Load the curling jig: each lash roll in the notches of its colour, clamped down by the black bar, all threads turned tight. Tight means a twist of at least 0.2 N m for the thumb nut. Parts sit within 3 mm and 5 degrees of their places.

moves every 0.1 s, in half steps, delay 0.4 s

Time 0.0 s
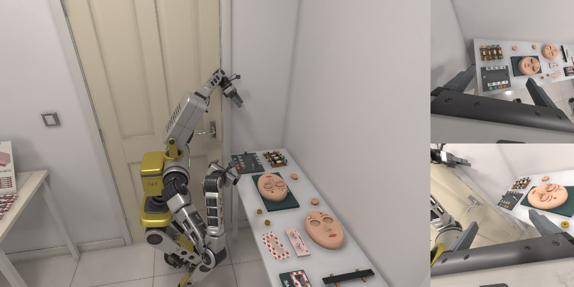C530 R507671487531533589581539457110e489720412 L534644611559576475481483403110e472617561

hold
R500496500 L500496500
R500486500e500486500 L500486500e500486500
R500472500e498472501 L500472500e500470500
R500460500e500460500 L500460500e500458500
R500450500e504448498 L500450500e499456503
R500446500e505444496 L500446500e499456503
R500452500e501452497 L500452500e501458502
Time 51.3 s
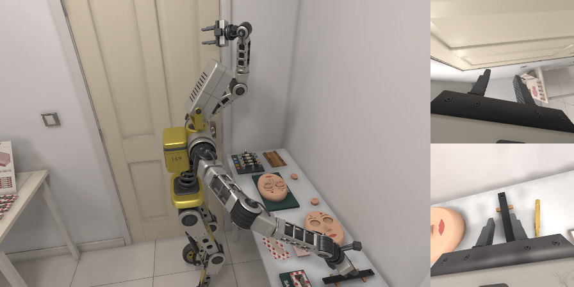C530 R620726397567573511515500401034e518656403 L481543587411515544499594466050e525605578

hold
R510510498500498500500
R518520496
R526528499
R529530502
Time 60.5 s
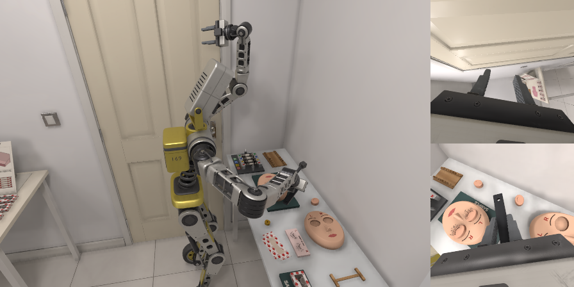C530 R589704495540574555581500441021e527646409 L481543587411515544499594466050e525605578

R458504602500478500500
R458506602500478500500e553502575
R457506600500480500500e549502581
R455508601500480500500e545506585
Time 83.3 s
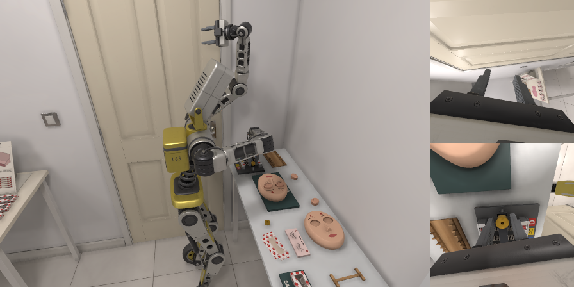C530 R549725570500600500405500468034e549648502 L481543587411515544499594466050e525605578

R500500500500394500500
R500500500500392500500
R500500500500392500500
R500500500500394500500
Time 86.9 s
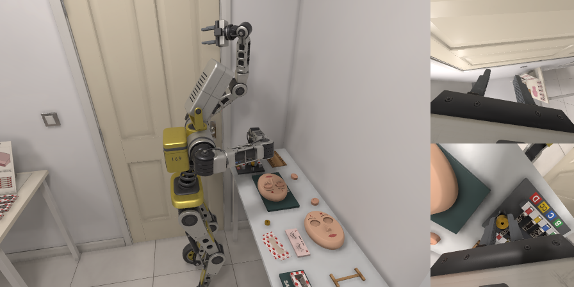C530 R549725570500600500410500544024e550654500 L481543587411515544499594466050e525605578

R502500499500604500500
R502500499500608500500
R502500499500608500500
R504500498500608500500
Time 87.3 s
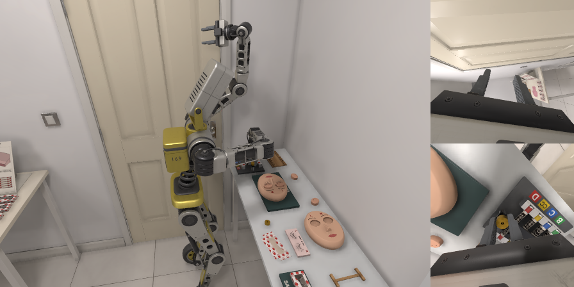C530 R549725570500600500417500555024e550654500 L481543587411515544499594466050e525605578

R504500498500608500500e500490504
R503500497500608500500
R503500497500608500500
R503500497498610501500
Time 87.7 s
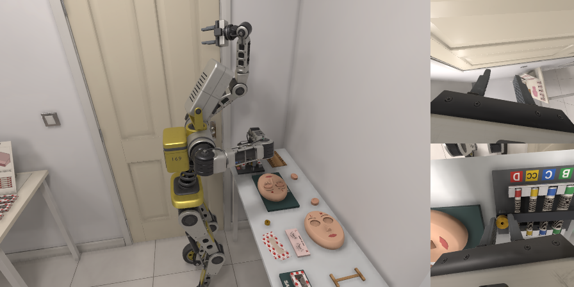C530 R549725570500600500488500599024e550654500 L481543588411515544499594466050e525605578

R502500495498610501500
R502500495497608499500
R502500495497608499500
R501500493498608501500
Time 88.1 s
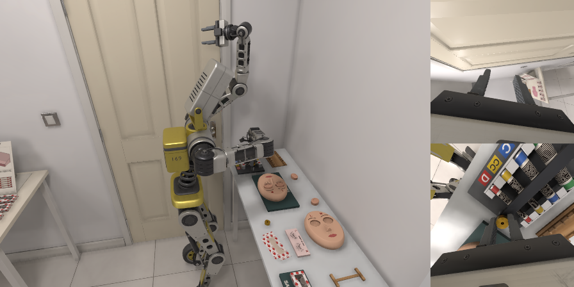C530 R549725571500600500561500579024e550652501 L481543588411515544499594466050e525605578

R501500493498608501500
R499500494498608501500
R499500494498608501500
R499500494498608501500
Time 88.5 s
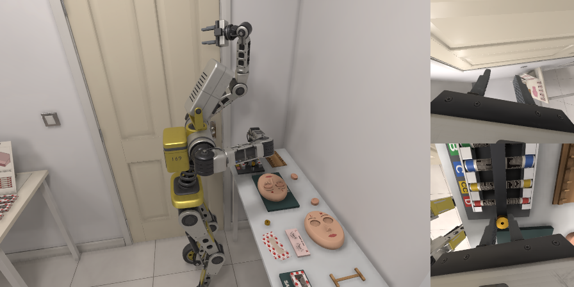C530 R549725571500600501599500512024e550652501 L481543588411515544499594466050e525605578

R498500495498608501500
R498500495498608501500
R498500495499608503500
R496500495499608503500
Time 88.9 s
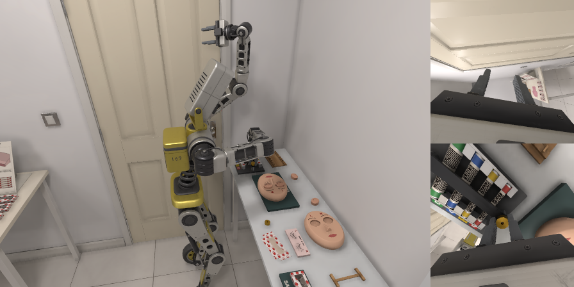C530 R550725571500600501584500446024e550651501 L481543588411515544499594466050e525605578

R496500495499608503500
R497500497498608501500
R497500497498608501500
R497500497500608500500
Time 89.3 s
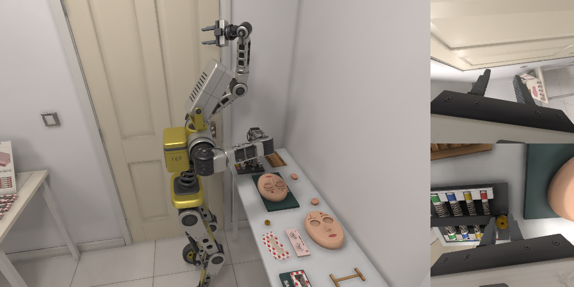C530 R550725571501600500521500402024e550650501 L481543588411515544499594466050e525605578

R497500499500606500500
R497500499501600502500
R497500499501564502500
hold
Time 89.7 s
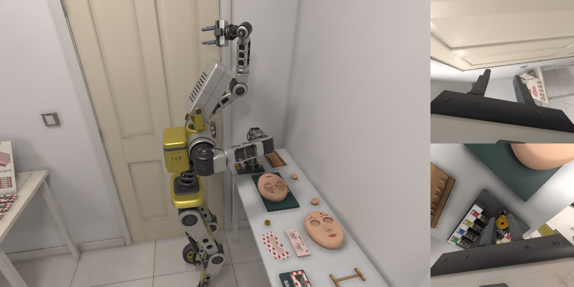C530 R550725570501600500438500422024e550649501 L481543587411515544499594466050e525605578

R498500501500504500500
hold
hold
R498500501500500500510
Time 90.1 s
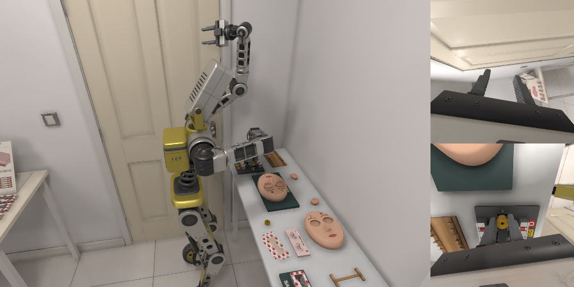C530 R549726570500600500405500468024e549649501 L481543587411515544499594466050e525605578

hold
hold
hold
R502500499500492500500
R502500499500456500500
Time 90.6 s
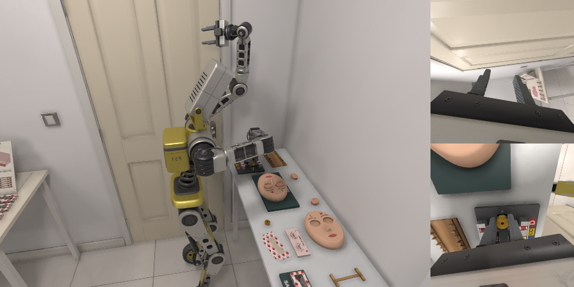C530 R549726570500600500405500469034e549649501 L481543587411515544499594466050e525605578

R502500499500416500500
R500500500500398500500
R500500500500394500500
R500500500500392500500
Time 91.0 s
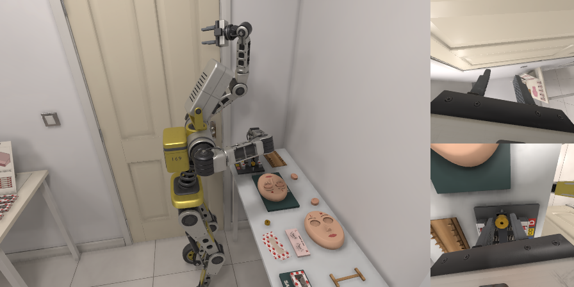C530 R549726570500600500406500467034e549649501 L481543587411515544499594466050e525605578

R500500500500392500500
R500500500500394500500
R500500500500394500500
R500500500500394500500
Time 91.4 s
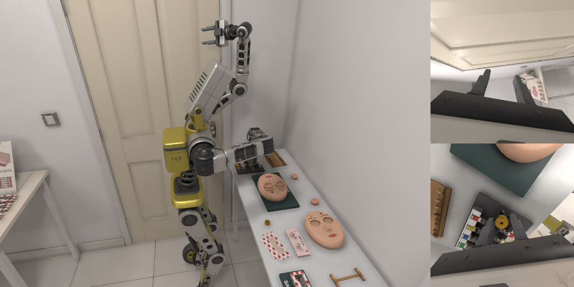C530 R549726570500600500456500410034e550650501 L481543587411515544499594466050e525605578

R500500500500392500500
R500500500500392500500
R500500500500394500500
R500500500500394500500
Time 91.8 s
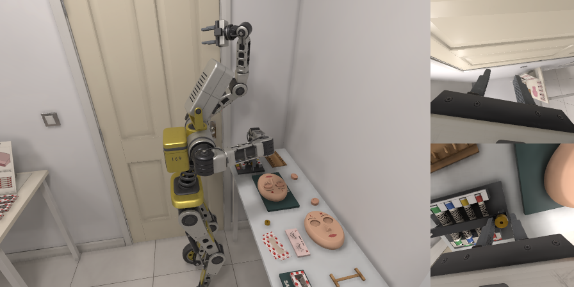C530 R549726570500600500523500403034e550651501 L481543587411515544499594466050e525605578

R500500500500392500500
R500500500500392500500
R500500500500394500500
R500500500500394500500
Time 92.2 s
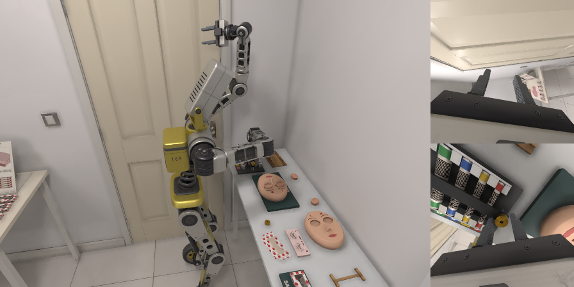C530 R549726570500600500590500456034e550652500 L481543587411515544499594466050e525605578

R500500500500392500500
R500500500500392500500
R500500500500394500500
R500500500498394501500
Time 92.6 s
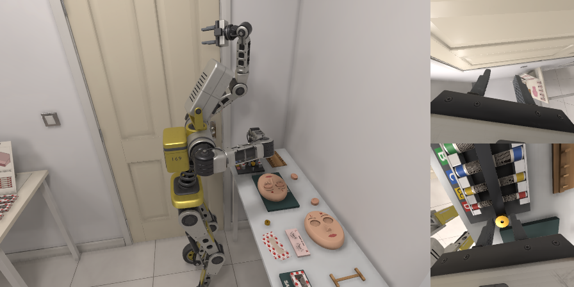C530 R549725570500600500597500523034e550652500 L481543587411515544499594466050e525605578

R500500500498394501500
R500500500501392502500
R500500500501392502500
R500500500500394500500
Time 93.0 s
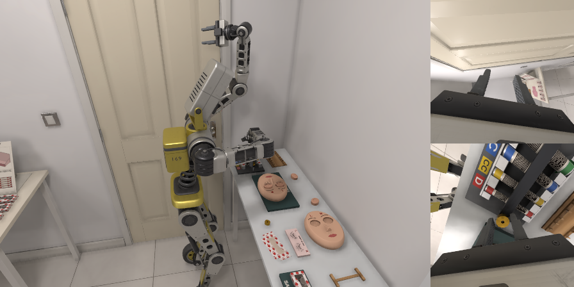C530 R549725570500600500553500585034e550653500 L481543587411515544499594466050e525605578

R501500502500394500500
R500500500500392500500
R500500500500400500500
R500500500500436500500
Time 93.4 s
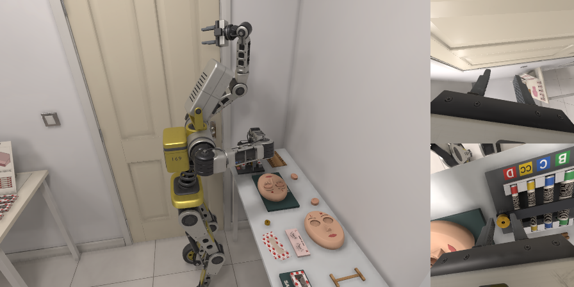C530 R549726570500600500477500597034e550654500 L481543587411515544499594466050e525605578

hold
hold
R500500500500500500492
hold
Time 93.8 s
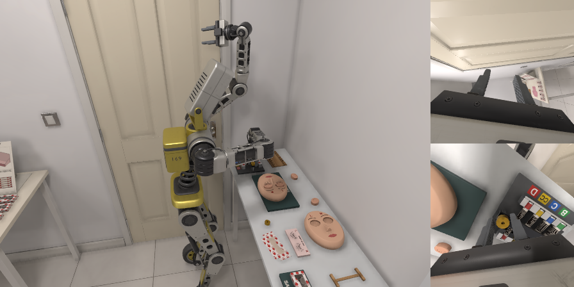C530 R549726570500600500416500554034e550654500 L481543587411515544499594466050e525605578

R500500500500500500492
hold
R502500499500508500500
R502500499500544500500
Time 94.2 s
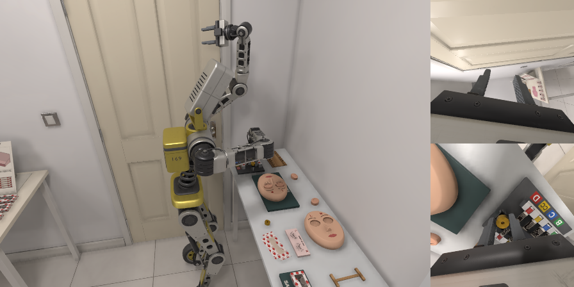C530 R549726570500600500411500545026e550654500 L481543587411515544499594466050e525605578

R502500499500584500492
R502500499500604500500
R502500499500606500500
R502500499499608498500
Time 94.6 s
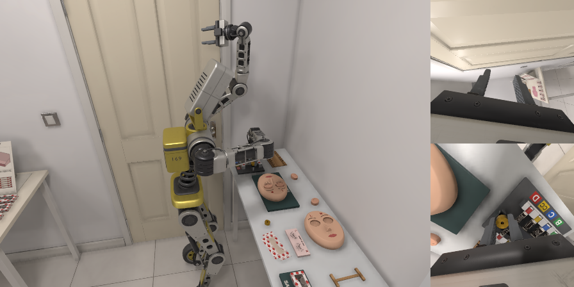C530 R549726570500600500413500550024e550654500 L481543587411515544499594466050e525605578

R501500497499608498500e500490500
R501500497500608500500
R501500497500606500500
R501500497498606501500
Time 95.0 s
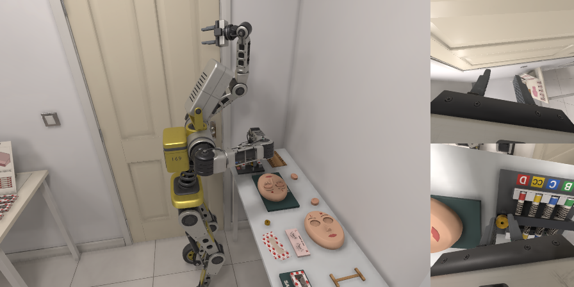C530 R549726570500600500470500595024e550654500 L481543587411515544499594466050e525605578

R503500497498608501500
R503500497498608501500
R500500496498608501500
R500500496498608501500
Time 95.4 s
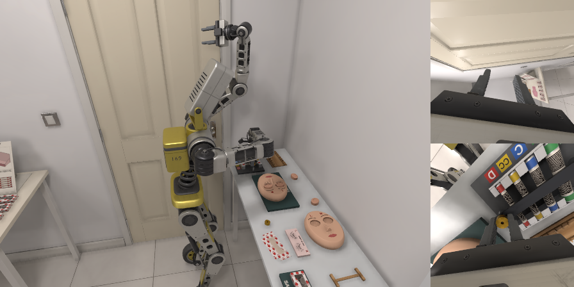C530 R549726571500600500546500589024e550653500 L481543588411515544499594466050e525605578

R500500496498606501500
R500500496498606501500
R500500496498608501500
R500500496498608501500
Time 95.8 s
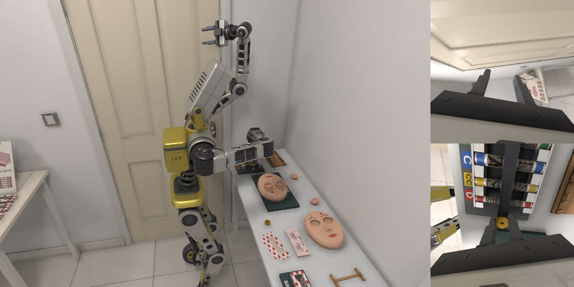C530 R549726571500600501595500530024e550653500 L481543588411515544499594466050e525605578

R498500496498606501500
R498500496498606501500
R498500496498608501500e499490503
R498500496498608501500
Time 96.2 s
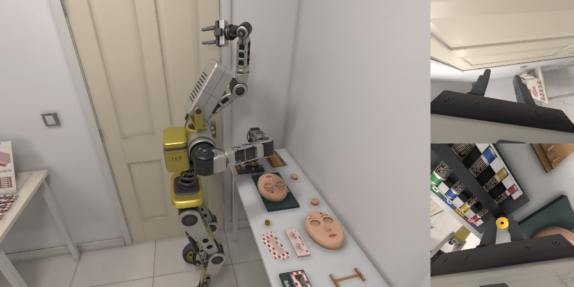C530 R549726571500600501593500463024e550652501 L481543588411515544499594466050e525605578

R498500496498606501500
R498500496499606503500
R497500497501608502500
R497500497500608500500
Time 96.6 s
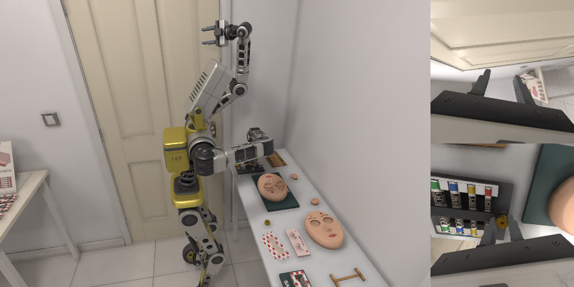C530 R550726571500600500539500408024e550651501 L481543587411515544499594466050e525605578

R497500499500606500500
R497500499500606500500
R497500499500600500500
R499500498500564500500
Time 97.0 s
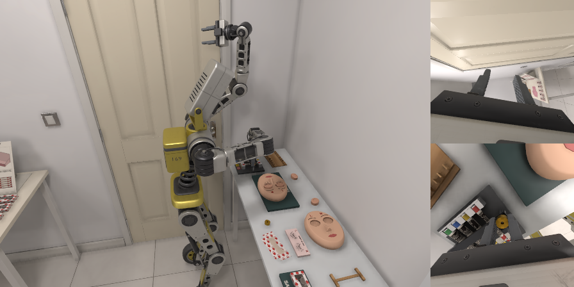C530 R550726570500600500463500407024e550650501 L481543588411515544499594466050e525605578

R499500498500524500500
hold
hold
R499500498500500500510
